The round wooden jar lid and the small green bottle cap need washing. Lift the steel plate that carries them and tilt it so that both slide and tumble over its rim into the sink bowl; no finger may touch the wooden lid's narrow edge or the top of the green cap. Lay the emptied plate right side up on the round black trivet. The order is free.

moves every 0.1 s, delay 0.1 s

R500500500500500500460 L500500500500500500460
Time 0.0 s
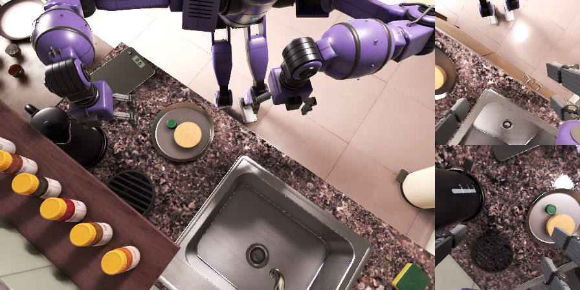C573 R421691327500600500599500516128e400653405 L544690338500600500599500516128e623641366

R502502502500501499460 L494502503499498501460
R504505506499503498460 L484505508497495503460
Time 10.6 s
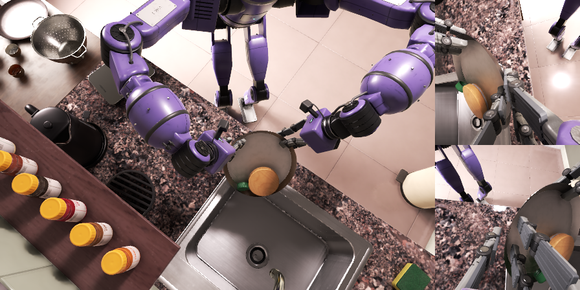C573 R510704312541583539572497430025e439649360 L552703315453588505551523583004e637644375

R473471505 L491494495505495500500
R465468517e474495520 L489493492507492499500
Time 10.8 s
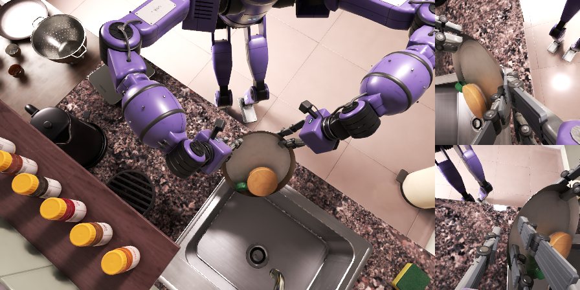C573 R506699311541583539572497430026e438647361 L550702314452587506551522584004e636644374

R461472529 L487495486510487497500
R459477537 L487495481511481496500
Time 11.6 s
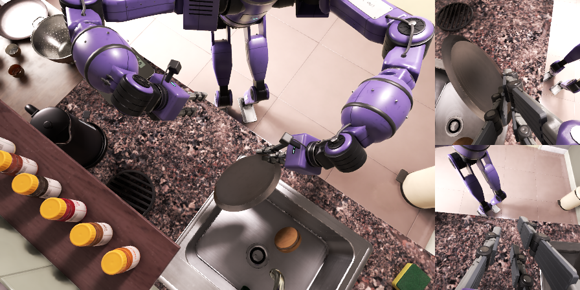C573 R480680342541583538572496430025e410648388 L536699301446582518518490598001e615646360

R484492546 L490508478511487505500
R487493540501500500520 L491509477510487506500
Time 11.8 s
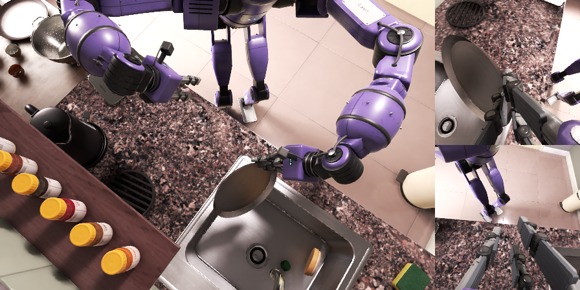C573 R475678353541583538572496430025e404651397 L533701296442579520509481598001e610650357

R491494530 L493509477510487506500
R494496522501499500500 L495510478510486506500
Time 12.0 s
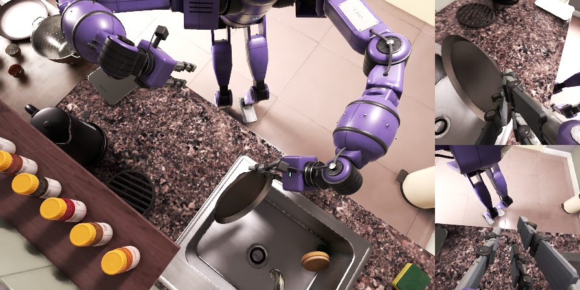C573 R472676362541583538571496430025e401654403 L531703291437575521500473596001e606655354

R497498512 L497511479510486507500
R499500504 L498512479509487507500
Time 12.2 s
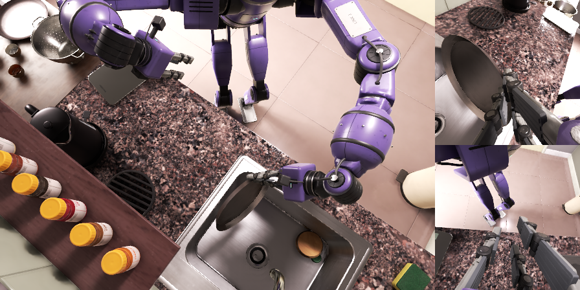C573 R471676367541583538572496430025e399656406 L530705286432570520491465593001e602659352

L500511479509487508500
L501509480508487509500
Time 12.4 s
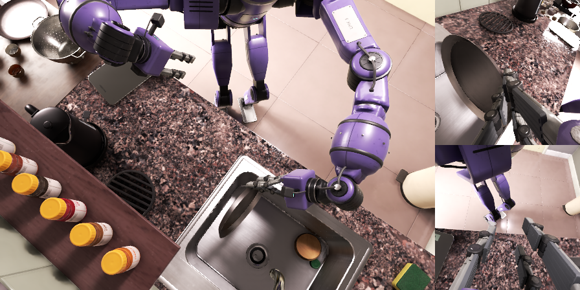C573 R471675368541583538572496430045e399657407 L530708281426565518484457589001e599665351

L503508481508487509500
L504506483508487508500
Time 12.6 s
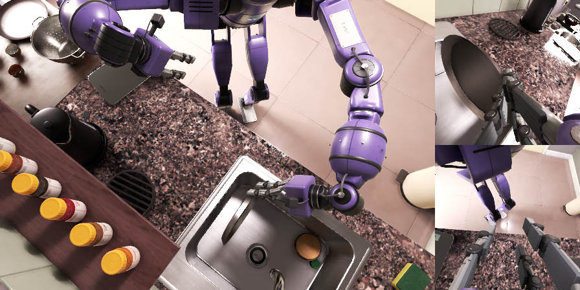C573 R471676368541583539572497431045e399657407 L530710277420559515479450584001e597670350

L504504486506488508500
L504503490504491507500
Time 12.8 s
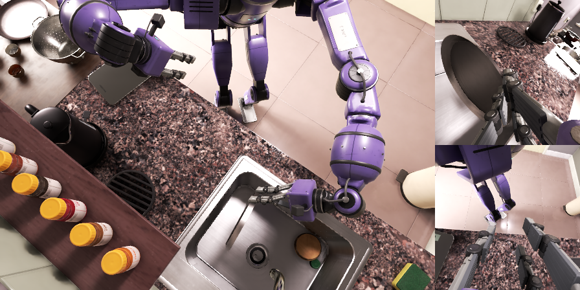C573 R471676368541583539572497431045e399657407 L531712273416553511474443578001e596674350

L503501495503495504500
hold
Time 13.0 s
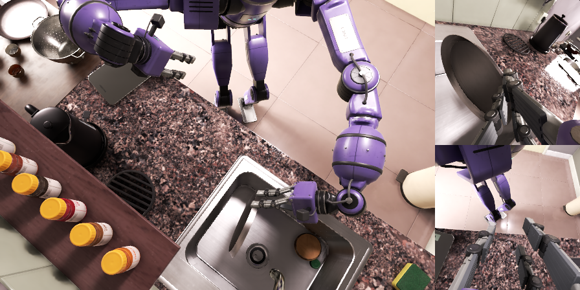C573 R471676368541583539572497431045e399657407 L532712271412548506472438574001e599676350

L500499500499500500500
hold
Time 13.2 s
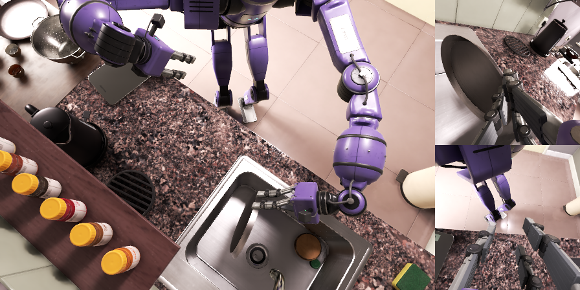C573 R471676368541583539572497431045e399657407 L532712270412547505471437572001e599676350

hold
hold
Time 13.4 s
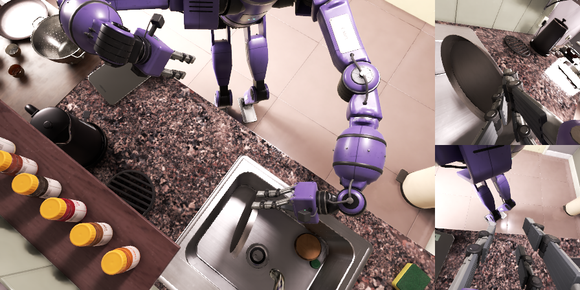C573 R471676368541583539572497431045e399657407 L532713270412547505471438573001e599676350

hold
L499499500e501505500
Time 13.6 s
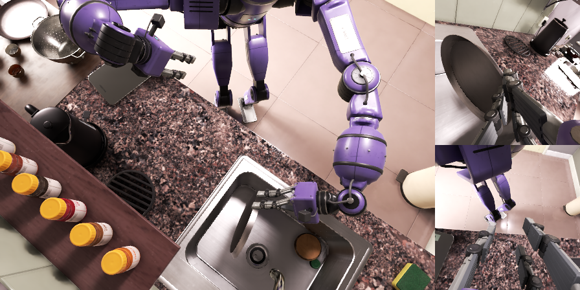C573 R471676368541583539572497431045e399657407 L532713270412547505471438573001e599676350

Le501509500
hold
